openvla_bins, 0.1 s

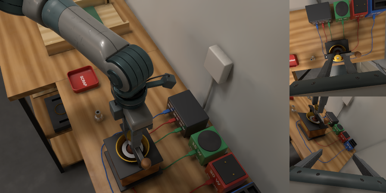R 26 313 599, 53 -6 84, 84 5 -53, 128. L -33 100 729, -2 59 81, 43 74 -53, 43. Camera 831, 2 -59 -80

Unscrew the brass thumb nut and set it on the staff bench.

128 128 128 128 128 128 255 128 128 128 128 128 128 85
